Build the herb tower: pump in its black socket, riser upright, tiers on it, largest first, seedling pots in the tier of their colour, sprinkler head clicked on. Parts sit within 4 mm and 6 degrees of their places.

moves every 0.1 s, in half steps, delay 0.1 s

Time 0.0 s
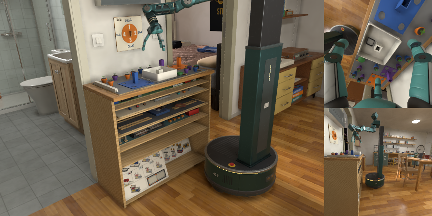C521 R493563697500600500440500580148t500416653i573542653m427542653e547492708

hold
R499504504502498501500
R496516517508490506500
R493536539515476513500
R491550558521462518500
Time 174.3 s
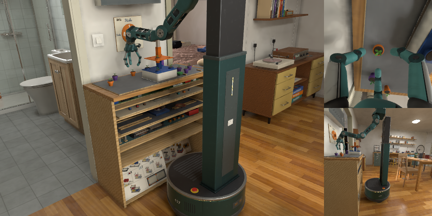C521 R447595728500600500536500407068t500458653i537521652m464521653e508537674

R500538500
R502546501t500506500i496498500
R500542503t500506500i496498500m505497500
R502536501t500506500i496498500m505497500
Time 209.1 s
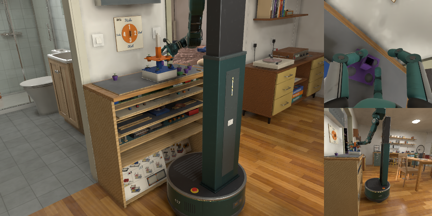C521 R503589760432553550559500581054t500460653i528516653m471516653e554550680

hold
hold
hold
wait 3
R501514498499500502500
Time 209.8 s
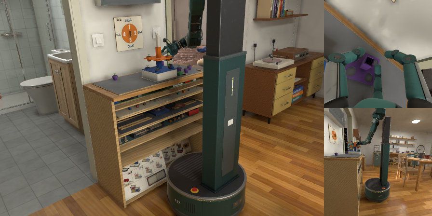C521 R503589760432553550559500581049t500456652i524514653m476514653e554550680

R501530498
R500538500
R500536500
R498532499
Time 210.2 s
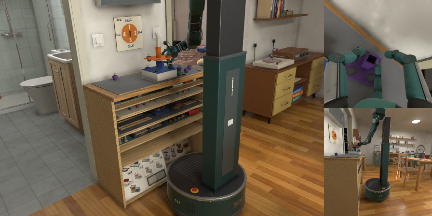C521 R503595760431553550559500581049t500456652i524514653m476514653e554549681

R500526497
R500518500
R500510500
R502504501
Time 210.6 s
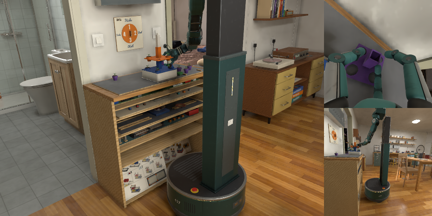C521 R503600759431553550559500581049t500456652i524514653m476514653e554548682

R500502500
hold
hold
Rt500512500i495497501m505497501
hold
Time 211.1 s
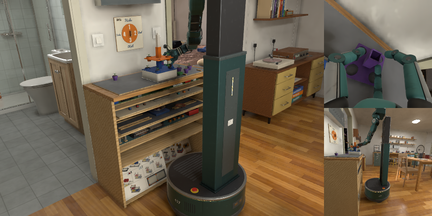C521 R503600759431553550559500581047t500458653i523513653m477513653e554548682

Rt500512500i495497501m505497501
Rt500508500i494496500m506496500
Ri493496499m507496499
Rt500506499i493496498m508495498
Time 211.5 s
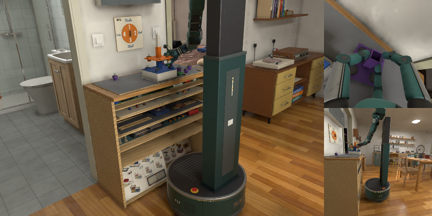C521 R503600759431553550559500581030t500469653i517510654m483510654e554548682

Rt500509498i492495498m509495497
Rt500512497i492495498m509495497
Rt500515496m509495496
Rt500517494
Rt500519493m508495496
hold
R500498500
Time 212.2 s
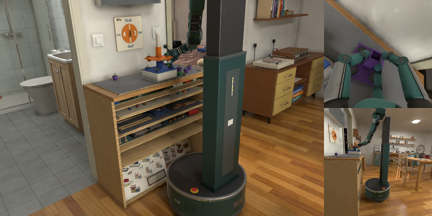C521 R503600759431553550559500581026t500470654i515508655m486508654e554548682

R500488500
R500474500
R502462501500502500500
R502454501501504498500
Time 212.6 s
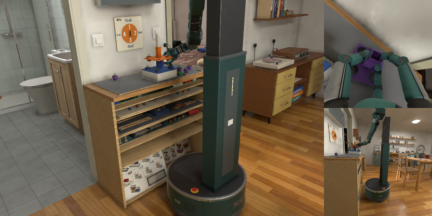C521 R503596760432553550559500580026t500470654i515508655m486508654e554549681

R502444504504510493500
R503434505503516487500
R503422503505524483500
R503414497506532481500
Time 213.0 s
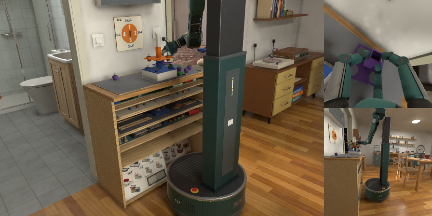C521 R504583761442557558567493574026t500470654i515508655m486508654e553552674

R498410487507540483500
R493410478506542484500
R490410470505544486500
R486410464504544490500
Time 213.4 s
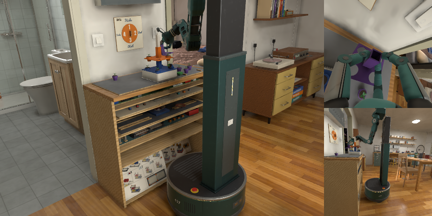C521 R504565757469561573584481551026t500470654i515508655m486508654e549555666

R483414459504546493500
R483416456504546495500
R486418453506546500500
R487420451507548501500
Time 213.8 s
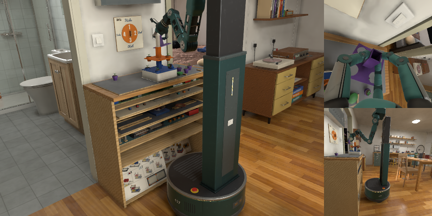C521 R501549749494559580594477525026t500470654i515508655m486508654e544555664

R488422450507548504500
R488424450508548507500
R490430448509548511500
R491432444509546511500
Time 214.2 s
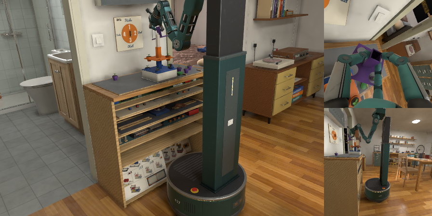C521 R499533739519556581598480491026t500470654i515508655m486508654e533553665

R492438440509546511500
R492442437508548512500
R493450430506548511500
R494458425508548509500
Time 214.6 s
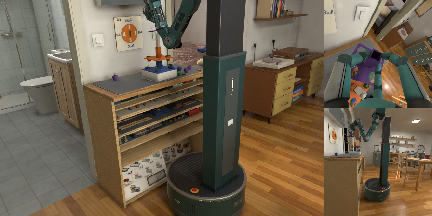C521 R498519724542554573589491455026t500470654i515508655m486508654e515546661

R495468421506548508500
R496478419508546507500
R495498429506540505500
R496518444507532504500
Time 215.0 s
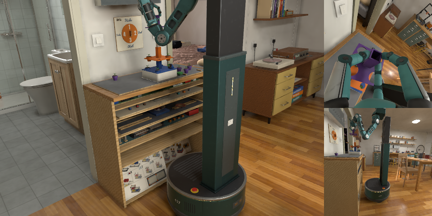C521 R497515709559554561573498432026t500470654i515508655m486508654e506543655

R499532467504520501500
R501536487
R501524498
hold
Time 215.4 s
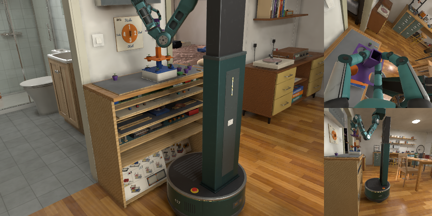C521 R497522703565553555564500423026t500470654i515508655m486508654e508545650

hold
hold
hold
R500502500
R500508500501500498500
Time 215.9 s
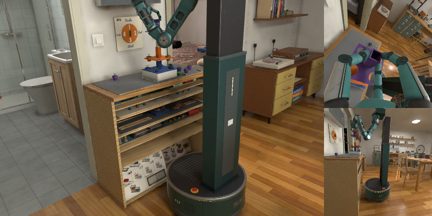C521 R497522703565553555564500423026t500470654i515508655m486508654e509545651

R500512500503500497500
R501512498
R501510498
R500512500
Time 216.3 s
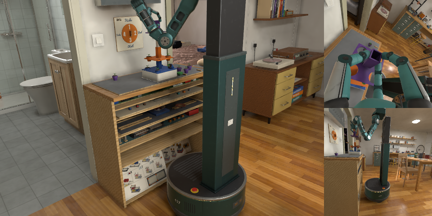C521 R497524703566551555564500423026t500470654i515508655m486508654e511546650

R500512500
R500512500
R500512500
R500512500
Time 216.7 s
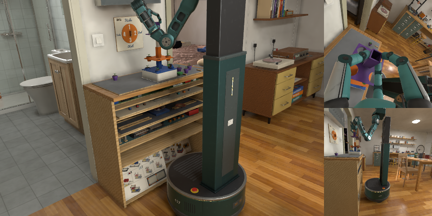C521 R497526703566551555564500423026t500470654i515508655m486508654e513547649

R500512500
R500510500
R500508500
hold
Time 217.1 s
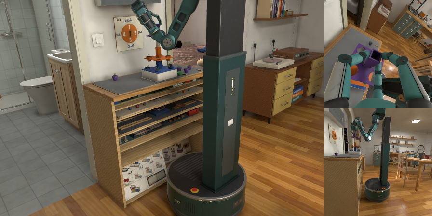C521 R497529703566551555564500423026t500470654i515509655m486508654e514548649

hold
hold
R500508500
R500518500
R500530500
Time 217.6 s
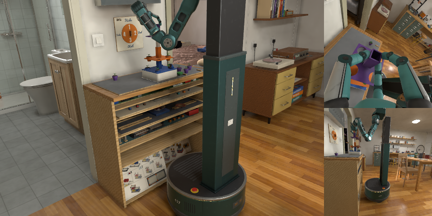C521 R497530703566551555564500423026t500470654i515508655m486508654e515549649

R500536500
R500542500
R500542500
R500542500
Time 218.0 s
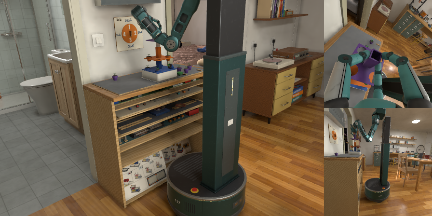C521 R497538703566551555564500423026t500470654i515508655m486508654e520551648

R500540500
R500534500
R500524500
R500512500
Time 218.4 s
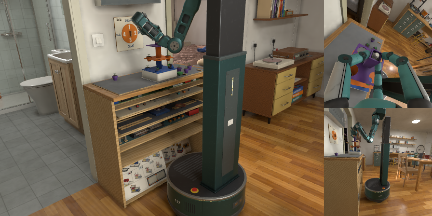C521 R497546703566551555564500423026t500470654i515508655m486508654e524553647

hold
hold
Rt500489499i505503499m495503499
Rt500491499
Rt500491498
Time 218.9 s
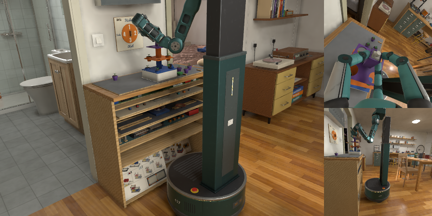C521 R497546703566551555564500423030t500467653i516509654m485509653e525553647

R500500500t500487500i507504501m493504501
Rt500493500i505503500m495503500
Rt500497501
Rt500502500i501501499
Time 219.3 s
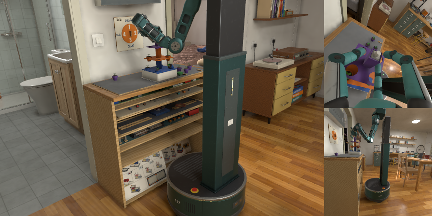C521 R497547703566551555564500423047t500454652i522513654m478513654e525553647

Rt500503500
Ri500500499
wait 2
R488500489
R476500479m500500499
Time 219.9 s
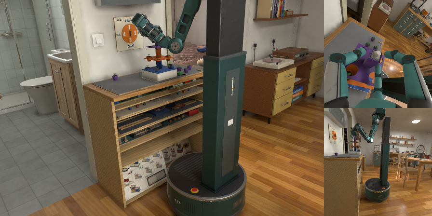C521 R497547703566551555564500423047t500457653i523513653m477513653e525553647

R468500472
R465500470498498499500
R459500456494492500500
R452500442492484501500
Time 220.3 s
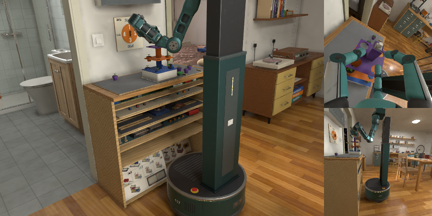C521 R490546697565551556565499424047t500457653i523513653m477513652e519551645

R450502421485472502500
R449502407479462503500
R449502397475454502500
R452502397473452503500
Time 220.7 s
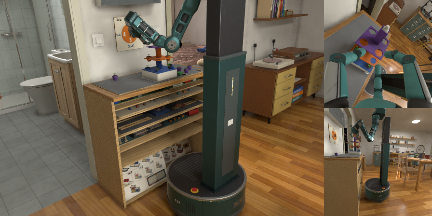C521 R479547680551559562580493441047t500457653i523513653m477513652e517550637

R452500397473450503500
R452498397473450503500
R454498398473450503500
R458498396473450503500
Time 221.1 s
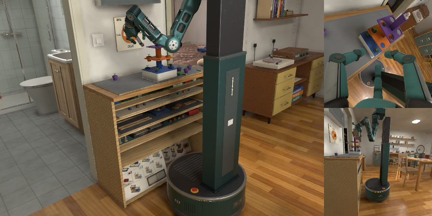C521 R468547658527571564596486475047t500457653i523513653m477513652e516549629

R459496398473450503500
R459496398475450502500
R462496398475448502500
R463494396475448502500
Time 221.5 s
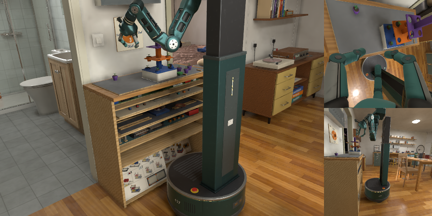C521 R459547637504582556598486513047t500457653i523513653m477513652e514546623

R463492396473448503500
R463492396475450504500
R465492400476450503500
R467492404477452501500
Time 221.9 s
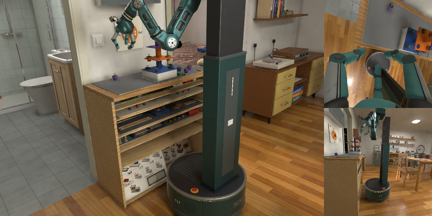C521 R452546614484591539587493549047t500457653i523513653m477513652e512544619

R473492415479458503500
R478494428482466503500
R482496447485474502500
R488498463489480501500
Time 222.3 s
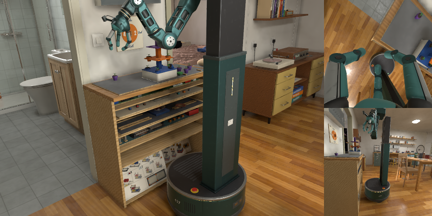C521 R446544597475594521569502572047t500457653i523513653m477513652e509542617

R493498481
R497498495497496500500
hold
hold
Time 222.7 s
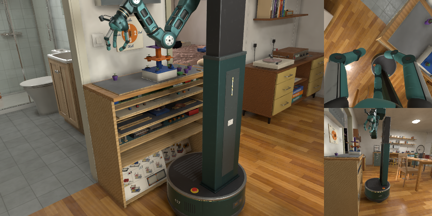C521 R445544593473595516564505577047t500457653i523513653m477513652e509541617

R518506486501496498500
R540512469503488497500
R563520452507482495500
R581524441507478495500
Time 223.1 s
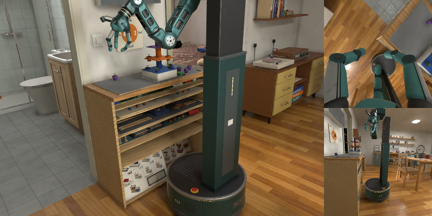C521 R448545590474595516561504579047t500457653i523513653m477513652e511542616

R596528430507474492500
R603530425505470491500
R606530425505468491500
R605528429507470492500
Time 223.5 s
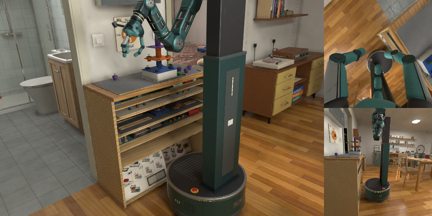C521 R470552575475596515543497590047t500457653i523513653m477513652e524547611

R594524439505474494500
R580520448502476494500
R560516462501482496500
R542512473501488496500
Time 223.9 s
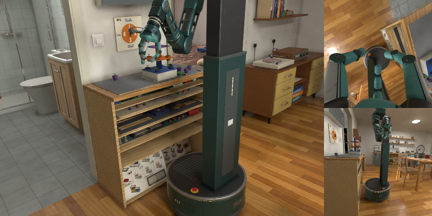C521 R487556563476596514527493596047t500457653i523513653m477513652e531549608

R522506484500494497500
R507502495
R500500500
hold
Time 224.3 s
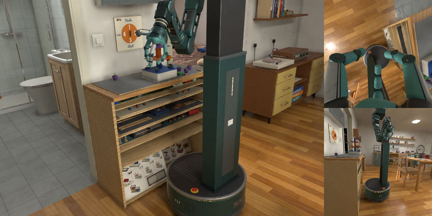C521 R493558560476596513522492597047t500457653i523513653m477513652e534549608

R499500504t500505500i509505500m491505500
R494500522498506499500t500501500i513508500m487508500
R485502545497512497500t500499500
R476504572495520496500
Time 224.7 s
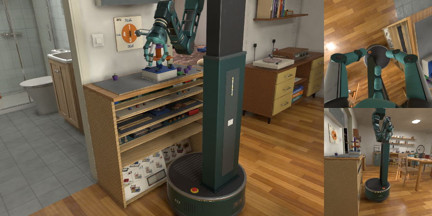C521 R492558562477597513524492597059t500460653i532518653m468518652e533550610

R469504593493526496500
R465504610493532496500
R464504620494536495500
R466502624494538495500
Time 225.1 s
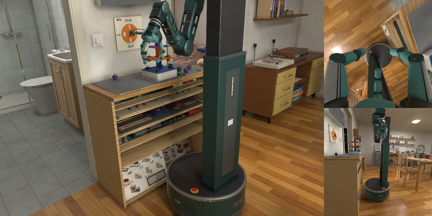C521 R485559582483598512542496591067t500458653i536521653m464521652e532553622

R466502624493538496500
R468500624491538498500
R470500625491538498500
R474498624493538499500
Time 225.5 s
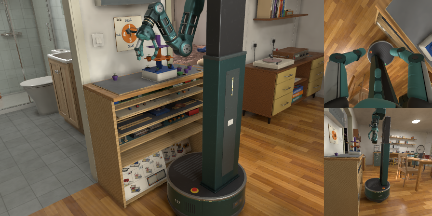C521 R479559605488599510562500578067t500458653i536521653m464521652e532555630

R477496626493538499500
R480494626492536501500
R483494626492536501500
R486492626493536502500
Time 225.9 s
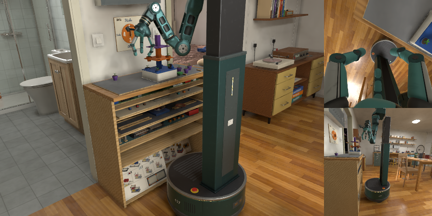C521 R475558630491599505581504559067t500458653i536521653m464521652e532556640

R487492627493536502500
R489490628493534502500
R490490630492534501500
R492486631492534501500
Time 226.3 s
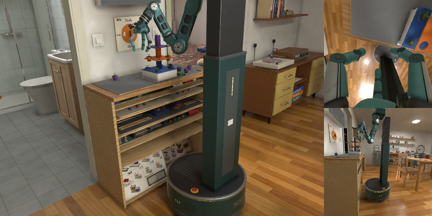C521 R472557656491600501593508536067t500458653i536521653m464521652e529555650

R493484629493534499500
R497482631491532498500
R500480630489532498500
R510478631487530499500
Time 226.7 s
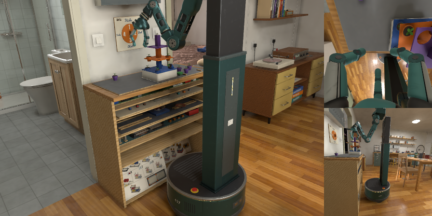C521 R471554683492600496599509513067t500458653i536521653m464521652e525550664

R520478629489528501500
R537482625489528501500
R550488619487526502500
R569500609488524505500
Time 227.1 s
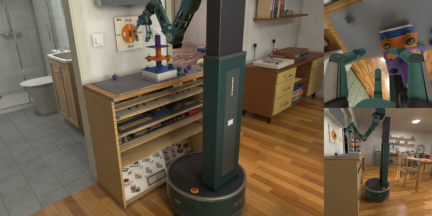C521 R476549713490599487599509488067t500458653i536521653m464521652e526542684

R587512595489520506500
R601530576489518509500
R608546555492516512500
R610564533494514513500
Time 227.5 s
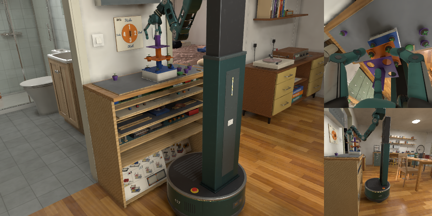C521 R491552730483597481596512475067t500458653i536521653m464521652e536541690

R609574516497514513500
R602584499499514513500
R594590487501514511500
R582596473502514513500
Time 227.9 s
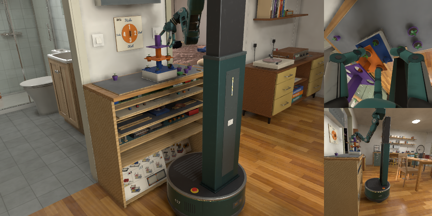C521 R513566734471594480591520465067t500458653i536521653m464521652e551548682

R569598464504514511500
R544592459503512508500
R519580461502508504500
R498562469500504503500
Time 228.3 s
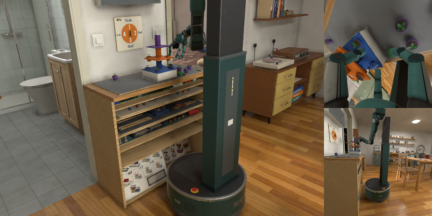C521 R527588727461591485585529456067t500458653i536521653m464521652e557556662

R487542478
R488522489
R494508498501500498500
hold
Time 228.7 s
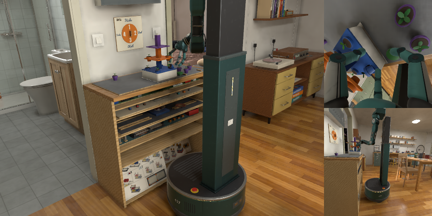C521 R526595723460591486584530455067t500458653i536521653m464521652e556557658

hold
hold
R494506495
R489512491
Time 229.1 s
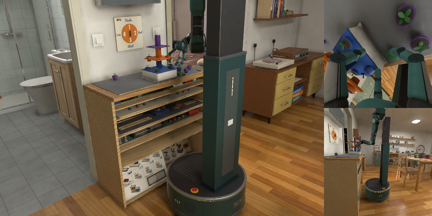C521 R526595723461591486584530455067t500458653i536521653m464521652e556557658

R488516487
R486512488
R488506489
R489502491
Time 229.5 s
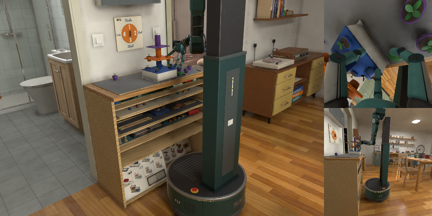C521 R523598720461591486584530455067t500458653i536521653m464521652e555558655

R492502493
R494500495
R491500495m499501501
R491502495m498501501
